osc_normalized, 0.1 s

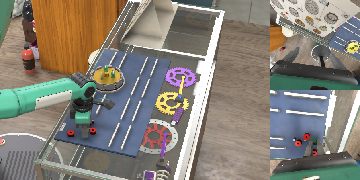R 472 -402 40, 0 0 -100, 0 -100 0, 15. L 559 288 305, 0 0 -100, 0 -100 0, 110. Base. Camera 626 -1501 1170, 1 76 -65, 100 0 2

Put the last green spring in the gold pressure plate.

[0.001, 0.003, 0.035, 0.000, 0.000, 0.000, 1.00, 0.000, 0.000, 0.000, 0.000, 0.000, 0.000, -1.00, 0.000, 0.000, 0.000]
